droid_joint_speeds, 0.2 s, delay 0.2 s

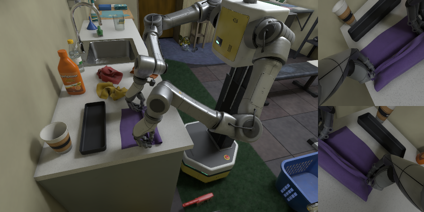R joints 81 15 -86 83 65 -74 85, 627 130 938, -35 -2 -94, 94 6 -35, 0, tips 18 47 132, 25 61 135, 6 60 134, -11 56 131. L joints 31 38 -18 101 42 -99 24, 629 341 938, -34 4 -94, -93 10 34, 0, tips 18 -49 132, 25 -62 135, 6 -59 135, -11 -56 131. Torso joints 791. Base. Camera 727 755 1505, -23 -72 -66, -96 28 3

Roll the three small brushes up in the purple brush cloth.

[0.01, 0.00, -0.01, -0.02, 0.01, 0.02, -0.01, 1.00, 0.000, 0.000, 0.000, 0.000, 0.000, 0.000, 0.000, 0.000, 0.000, 0.000, 0.000, 0.000, 0.00, 0.00, 0.00, -0.01, 0.00, 0.01, 0.00, 1.00, 0.000, 0.000, 0.000, 0.000, 0.000, 0.000, 0.000, 0.000, 0.000, 0.000, 0.000, 0.000, 0.000, 0.000, 0.000, 0.00]
